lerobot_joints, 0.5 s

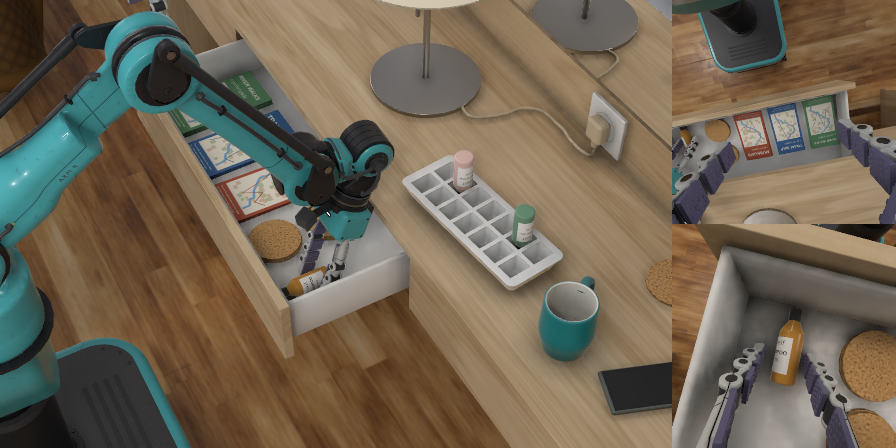R joints 3 56 145 -1 112 -3, 518 -208 704, -37 0 -93, 0 100 0, 48. L joints -1 -2 111 0 90 1, 426 169 995, 0 0 -100, 0 100 0, 116. Torso joints 68. Camera 57 -1265 2079, 29 61 -74, 89 -46 -4
{"right_j1.pos": 2.8, "right_j2.pos": 56.3, "right_j3.pos": 145.0, "right_j4.pos": -1.4, "right_j5.pos": 111.7, "right_j6.pos": -3.3, "right_grip.pos": 41, "left_j1.pos": -1.3, "left_j2.pos": -1.9, "left_j3.pos": 110.9, "left_j4.pos": 0.0, "left_j5.pos": 90.0, "left_j6.pos": 1.3, "left_grip.pos": 100, "t1.pos": 67.8}

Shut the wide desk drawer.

{"right_j1.pos": 2.0, "right_j2.pos": 40.5, "right_j3.pos": 137.3, "right_j4.pos": -0.9, "right_j5.pos": 107.6, "right_j6.pos": -2.3, "right_grip.pos": 41, "left_j1.pos": -1.3, "left_j2.pos": -1.9, "left_j3.pos": 110.8, "left_j4.pos": 0.0, "left_j5.pos": 89.9, "left_j6.pos": 1.3, "left_grip.pos": 100, "t1.pos": 67.8}
